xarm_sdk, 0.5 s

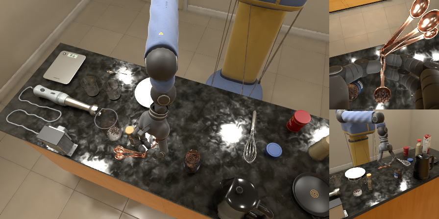R 1160 -255 221, 41 -11 -90, -30 -95 -2, 4, tips 0 -16 159, 15 11 160, -15 10 161. Camera 1410 -52 1032, -46 -22 -86, -37 93 -4
arm.set_servo_cartesian([1160.2, -254.9, 220.6, -178.8, -25.4, -17.9])
arm.set_gripper_position(21)
arm.move_thumb(0.0, -15.6, 158.9)
arm.move_index(15.2, 10.8, 160.4)
arm.move_middle(-15.2, 10.4, 160.8)

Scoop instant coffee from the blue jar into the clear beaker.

arm.set_servo_cartesian([1154.0, -347.5, 229.9, -179.0, -25.2, -27.1])
arm.set_gripper_position(0)
arm.move_thumb(0.0, -11.8, 156.5)
arm.move_index(15.2, 8.5, 159.3)
arm.move_middle(-15.2, 6.3, 157.8)
